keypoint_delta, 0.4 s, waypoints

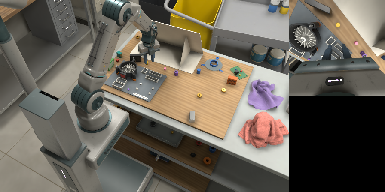R -9 1080 1168, 0 100 0, 93 0 37, 33. Base. Camera 1180, -3 77 64, 100 3 0

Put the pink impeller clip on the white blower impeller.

R587522511504500532499500469 B500500500
